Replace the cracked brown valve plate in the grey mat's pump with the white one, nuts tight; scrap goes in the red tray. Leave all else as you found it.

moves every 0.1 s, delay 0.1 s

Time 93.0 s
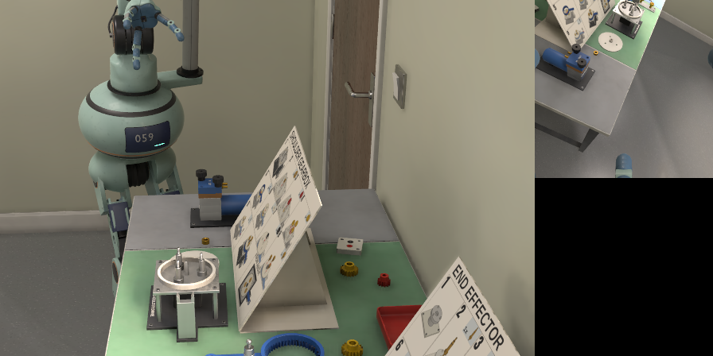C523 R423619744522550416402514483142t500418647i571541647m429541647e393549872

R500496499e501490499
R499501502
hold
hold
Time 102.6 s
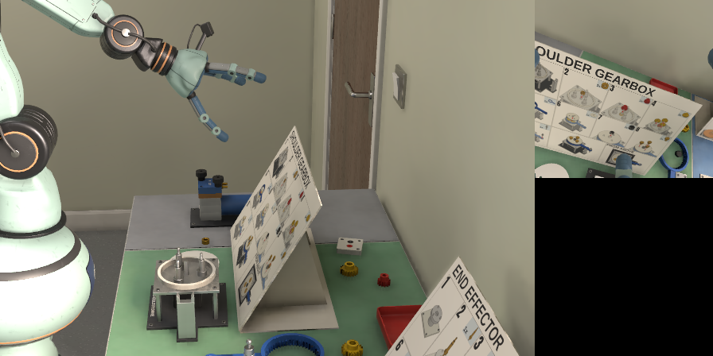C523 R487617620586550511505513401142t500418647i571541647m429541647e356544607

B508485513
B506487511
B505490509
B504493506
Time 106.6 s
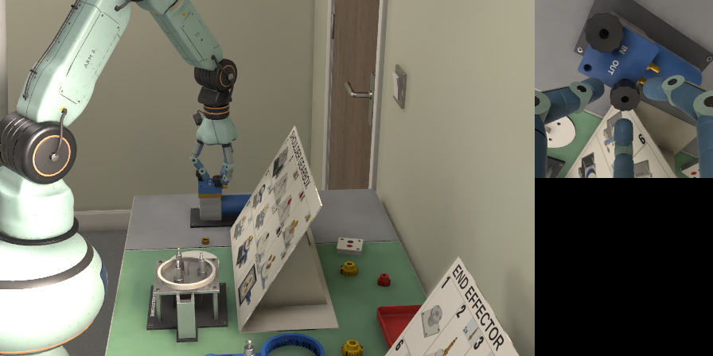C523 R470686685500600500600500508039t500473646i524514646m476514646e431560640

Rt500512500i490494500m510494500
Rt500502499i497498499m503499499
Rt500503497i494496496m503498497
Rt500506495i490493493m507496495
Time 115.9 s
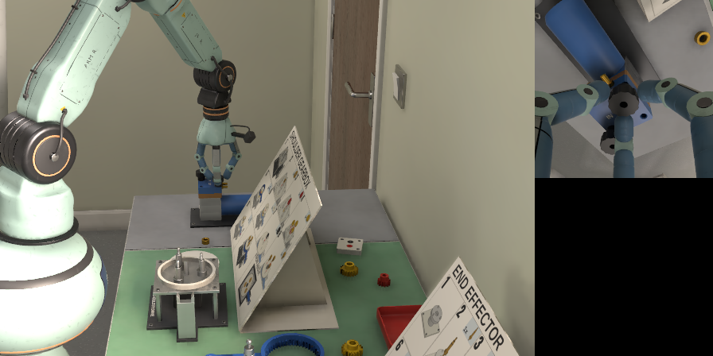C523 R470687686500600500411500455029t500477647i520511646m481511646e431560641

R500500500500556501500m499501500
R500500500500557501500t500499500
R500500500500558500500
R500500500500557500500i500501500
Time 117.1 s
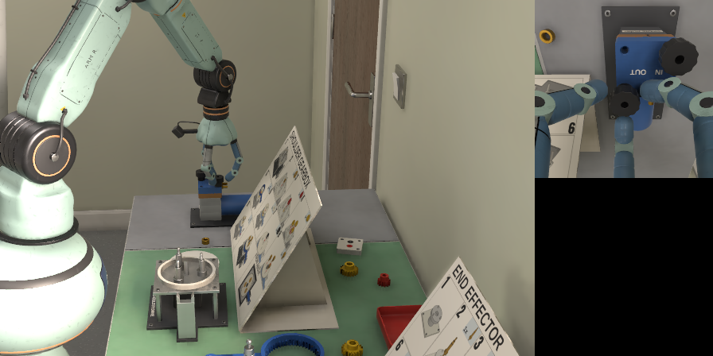C523 R470687685500600499553501585033t500476647i521512646m479512647e431560641

R500500500500557501500
R500500500500557501500
R501500500500557500500
R500500499500557500500
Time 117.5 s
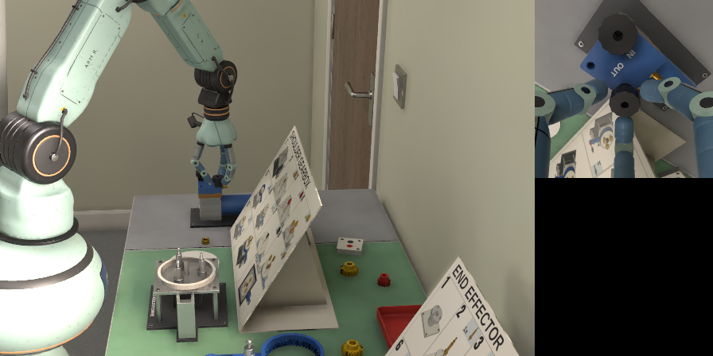C523 R470687685499600500599501515033t500476647i521513646m479512647e431560641

R500500499500557500500
R500500500500557500500
R500500500500557500500
R500500500500557500500
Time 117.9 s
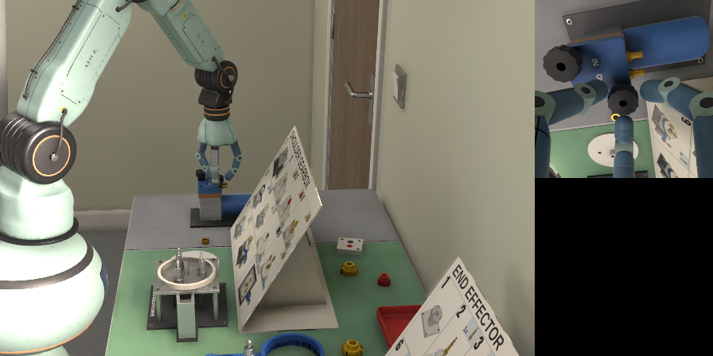C523 R470687685499600500575500434033t500476647i521513646m479512647e432560641

R500500500500556500500t500505500i496497500m504497500
R500500500500556500500i492495500
R500500500500553500500t500505500i496497500m504497500
R500500500500532500500t500500499i496497500m504497500
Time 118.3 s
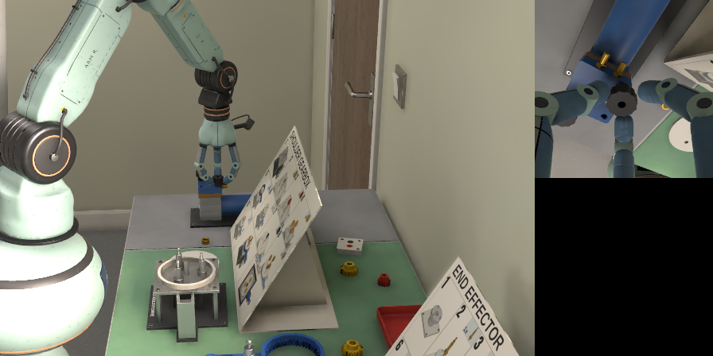C523 R470687685499600500498500400026t500478647i518510647m481511647e431560641

Rt500503499i497499499m503498499
Rt500506498i493497497m507496497
R500500500500495499500t500509497i491496495m509495495
R500500500500475499500
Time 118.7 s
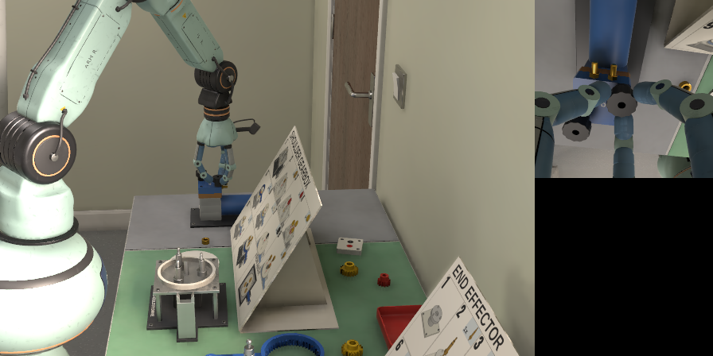C523 R470687685499600500470500405023t500479647i516509647m483510647e431560640

R500500500500455500500t500507497
R500500500499445500500i492495496
R500500500500443500500t500508496i490494495m510494495
R499500499500443500500t500510496i489494494m511494494
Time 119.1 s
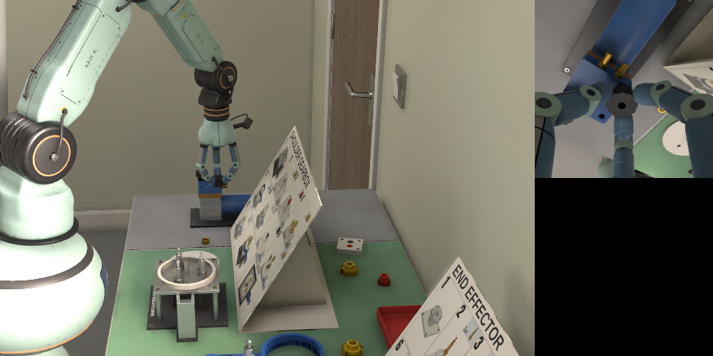C523 R471687685500600500527500404022t500480647i515509646m483509646e431560641

R499499499500444500500i488493494m512493494
R499499499500443500500
R499500499500443500500m511493494
R499500499500444500500
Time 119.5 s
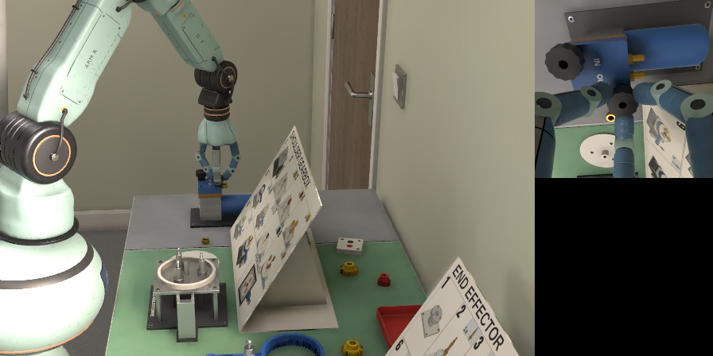C523 R471687686500600500591500458021t500481646i516509646m484510646e431560641

R500499499499443500500
R500499498499443500500
R500500498500443500500
R500500498500443500500
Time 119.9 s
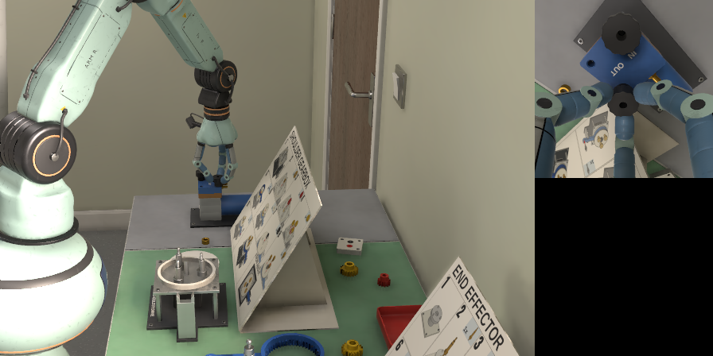C523 R470687686500600500591500542021t500481646i516509646m485510646e431560641

R500499498500443500500
R500499499500444500500
R500500499500444499500
R500500499500444499500
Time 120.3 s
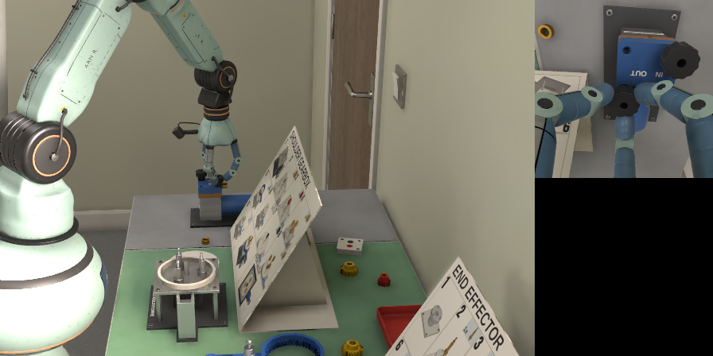C523 R470687686499600500527500596021t500481646i516510646m484510646e431560641

R501499499499443500500
R501499499499443500500
R501499499500443500500
R501499499500443499500
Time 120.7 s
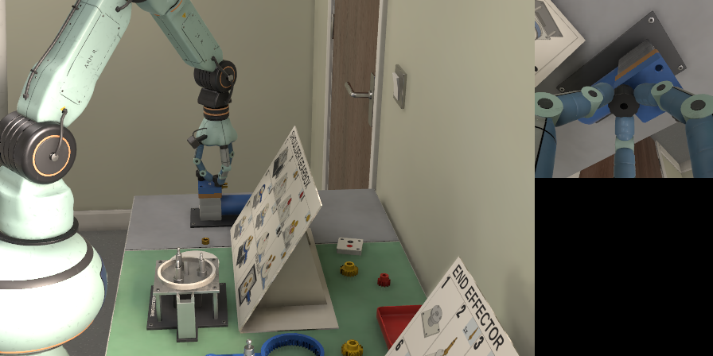C523 R470687685500600500445500583021t500482646i515510646m484510646e431560641

R501500499500444499500
R500499499500444500500
R500499499500443500500
R501500500500443500500
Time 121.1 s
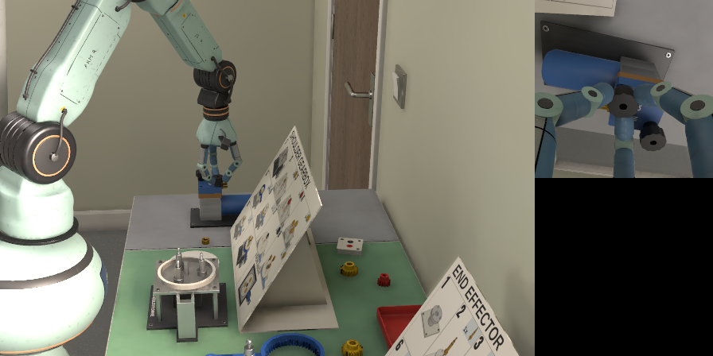C523 R470687685500600500401500513021t500481646i514510646m483510646e431560641

R500499500500447500500
R500499500500467500500
R500500500500489500500
Rt500507497i491493495m511494495
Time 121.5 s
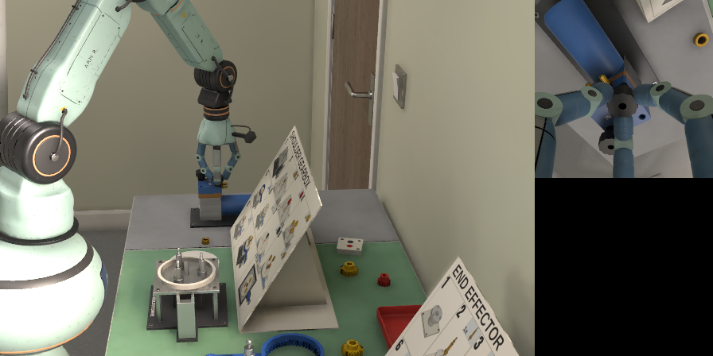C523 R470687685500600500417500445021t500481646i514509646m483509646e431560641

Rt500505498i493494496m509495496
Rt500504498i494496497m507496497
R500499500500499500500t500502499i498499499m502499499
Rt500499500i501501500m499501500
R500500500500499500500t500497500i503502500m497502500
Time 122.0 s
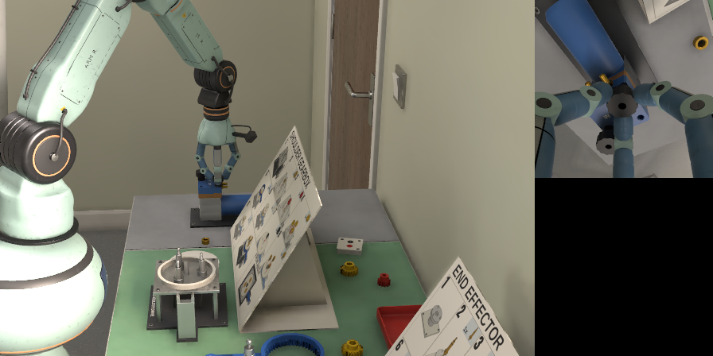C523 R470687685500600500418500443022t500480647i515509646m482510646e431560641

R500500500500503500500t500496500i503502500m497502500
R500500500500523500500
R500500500500545500500i503501500
R500500500500555500500i503501500
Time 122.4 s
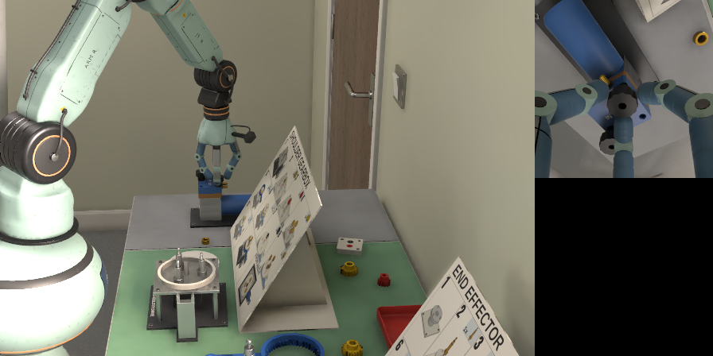C523 R470687685500600500411500455030t500476647i518512646m479512647e431560641

R500500500500557500500
R500500500500557500500
R500500500501557500500i501500500
R500500500501557500500
